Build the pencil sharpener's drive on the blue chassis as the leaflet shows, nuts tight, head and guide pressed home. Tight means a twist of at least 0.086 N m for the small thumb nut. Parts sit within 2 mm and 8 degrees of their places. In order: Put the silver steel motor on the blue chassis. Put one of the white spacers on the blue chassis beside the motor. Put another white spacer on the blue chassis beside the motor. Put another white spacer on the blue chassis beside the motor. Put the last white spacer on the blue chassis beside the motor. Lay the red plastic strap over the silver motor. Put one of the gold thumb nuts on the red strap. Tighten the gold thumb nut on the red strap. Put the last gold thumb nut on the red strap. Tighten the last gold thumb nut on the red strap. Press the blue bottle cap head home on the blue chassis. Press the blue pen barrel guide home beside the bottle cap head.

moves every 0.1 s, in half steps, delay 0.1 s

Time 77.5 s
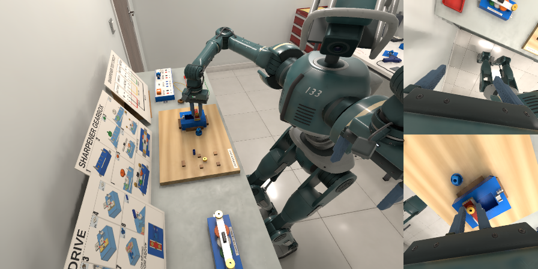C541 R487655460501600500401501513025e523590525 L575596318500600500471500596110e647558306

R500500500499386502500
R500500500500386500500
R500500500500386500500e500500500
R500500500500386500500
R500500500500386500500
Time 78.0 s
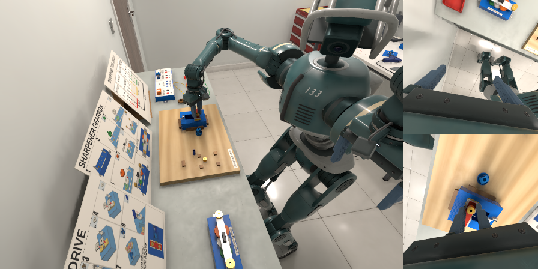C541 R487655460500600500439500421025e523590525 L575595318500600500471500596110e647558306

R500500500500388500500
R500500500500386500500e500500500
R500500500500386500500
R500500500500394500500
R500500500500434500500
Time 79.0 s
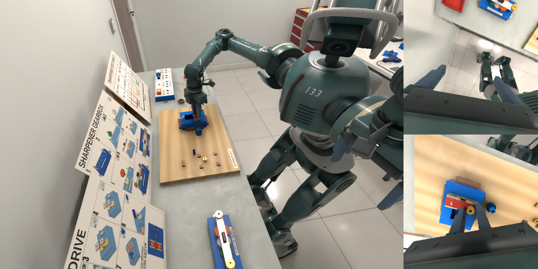C541 R487655460501600500564499423020e523591525 L575596318500600500471500596110e647558306

hold
R500502500500508500500
R500502500500546500500e499494497
R500502500500588500500
R500502500500610500500
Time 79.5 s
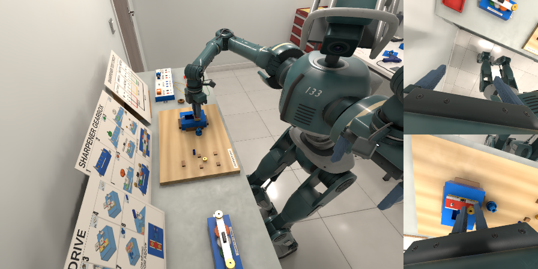C541 R487655460500600500553499415017e523591525 L576595318500600500471500596110e647558306

R500502500500614500500e499496497
R499502502500614500500
R499502502500614500500
R499502502501614498500
R500502500501614498500e500494500
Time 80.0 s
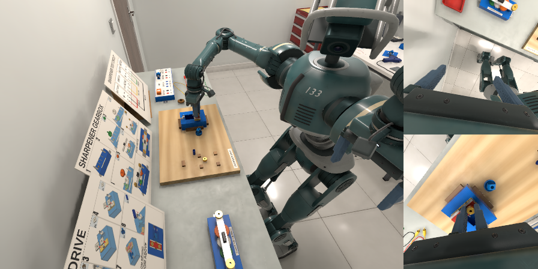C541 R487655460500600499455499411017e523590525 L576596318500600500471500596110e647558306

R500502500502614501500
R500502500502614501500
R499502502500614500500
R499502502500614500500e502494501
R500502500500614500500
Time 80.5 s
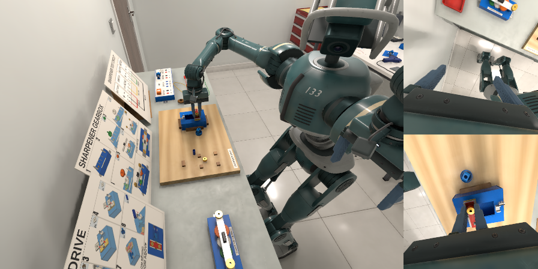C541 R487655460500600499400500495017e523590525 L575596318500600500471500596110e647558306

R500502500501614498500
R502502501501614498500
R502502501500612500500e502496501
R502500501500614500500
R500500500501614498500
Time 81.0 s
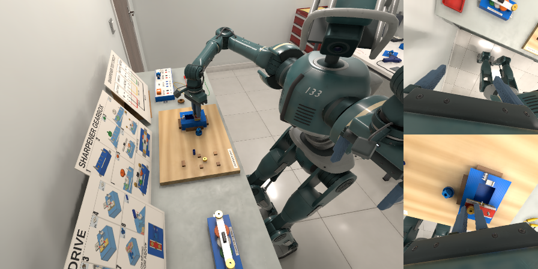C541 R487655460500600499445501584017e523589525 L575595318500600500471500596110e647558306

R500500500501614498500
R500500500500614500500e499494497
R500500500502614501500
R500500500502614501500
R500500500500614500500
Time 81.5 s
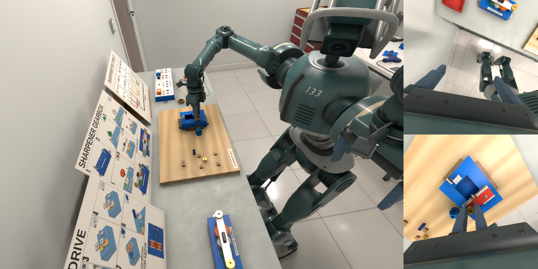C541 R487655460500600499545500589017e523588525 L575595318500600500471500596110e647558306

R500500500500612500500e502494501
R500500500500612500500
R500500500501606498510
R500500500501568498508
R500500500500526500500
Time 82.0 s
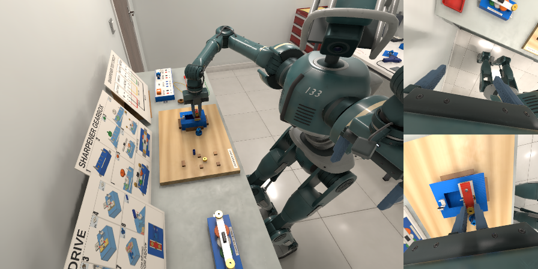C541 R487655460500600499600500509022e523588525 L575595318500600500471500596110e647558306

hold
hold
hold
R500500500500454500500
R500500500500410500500e500498500
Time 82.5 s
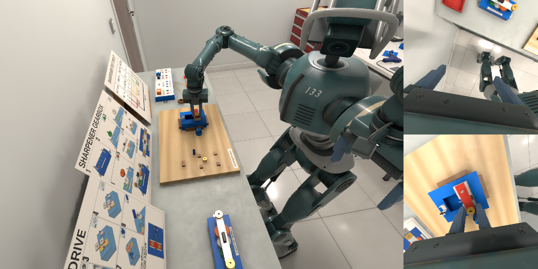C541 R487655460500600499600500501025e523588525 L575595318500600500471500596110e647558306

R499502502500390500500
R500500500500390500500
R500500500500390500500e500500500
R500500500500388500500
R500500500500388500500
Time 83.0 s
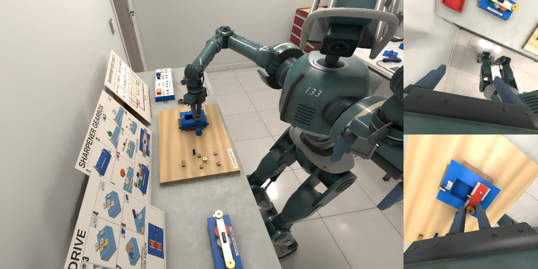C541 R487655460500600500554500584025e523588525 L575596318500600500471500596110e647558306

R500500500500390500500
R500500500500390500500e500498500
R500500500498388499500
R500500500498388499500
R500500500500388500500
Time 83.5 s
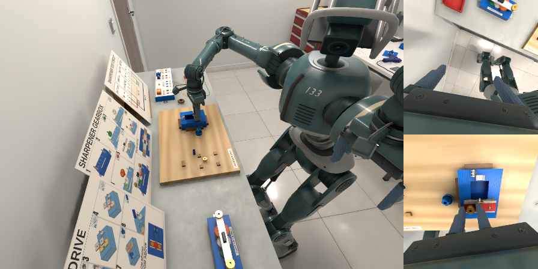C541 R487655460501600499456501590025e523589525 L575595318500600500471500596110e647558306

R500500500500390500500e500498500
R500500500500390500500
R500500500500388500500
R500502500498388499500
R500500500498388499500e502496501
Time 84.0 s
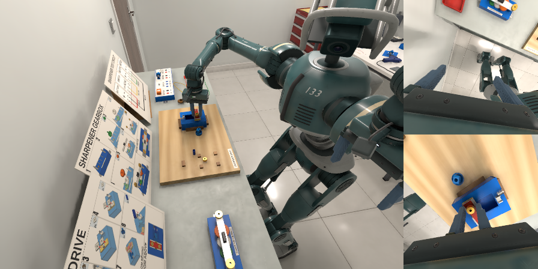C541 R487655460501600500400501510025e523590525 L575595318500600500471500596110e647558306

R500500500500390500500
R501498498500390500500
R500500500500388500500
R500500500498388499500
R500500500498388499500e500498500
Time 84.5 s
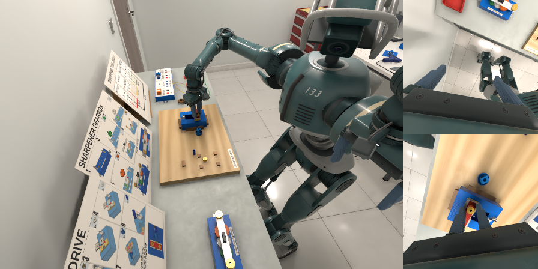C541 R487655460500600500440500420025e523590525 L575595318500600500471500596110e647558306

R500500500500390500500
R500500500499390502500
R500502500500390500500
R500500500500396500500
R500500500500434500500e499496497
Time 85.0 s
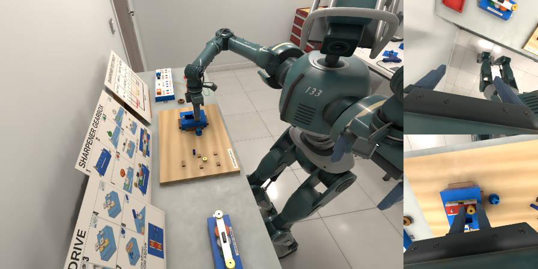C541 R487655460500600499535499406025e523591525 L575595318500600500471500596110e647558306

R500500500500474500500
hold
R500500500500500500485
hold
hold
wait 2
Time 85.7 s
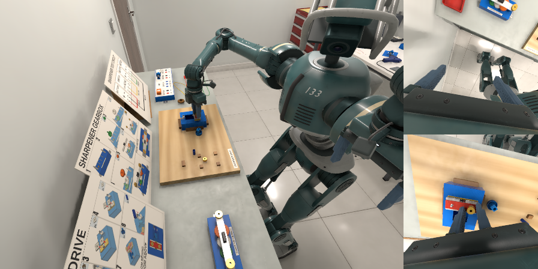C541 R487655460500600499554499416025e523591525 L575595318500600500471500596110e647558306

hold
R500502500500508500500
R500502500500546500500
R500502500500584500500
R500502500500604500500
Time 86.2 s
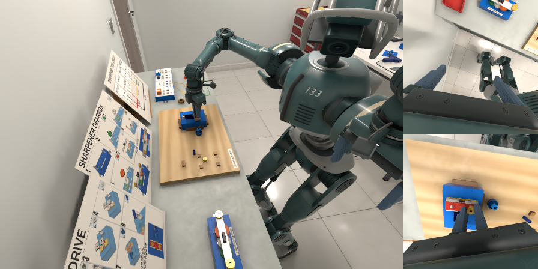C541 R487655460500600499542499409017e523591525 L576595318500600500471500596110e647558306

R500502500500608500500e499494497
R500502500500610500500
R500500500500608500500
R500500500501608498500
R500500500501608498500e500496500
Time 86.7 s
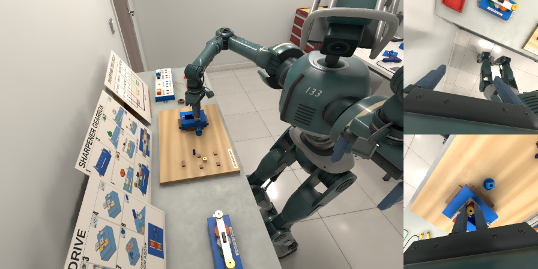C541 R487655460500600499448499414017e523590525 L575596318500600500471500596110e647558306

R500502500500608500500
R500502500502608501500
R500500500501610498500e497498496
R500500500500610500500
R500500500500608500500
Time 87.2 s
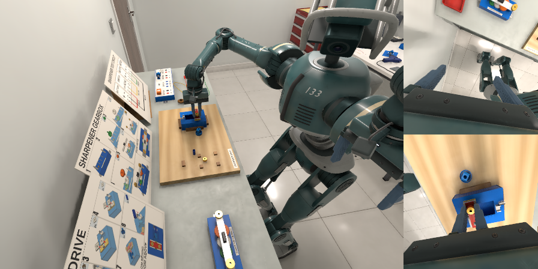C541 R487655460501600499400501497017e523590525 L575595318500600500471500596110e647558306

R500500500500608500500e499496497
R499500502500608500500
R500500500500608500500
R500500500501610498500e500494500
R500500500501610498500
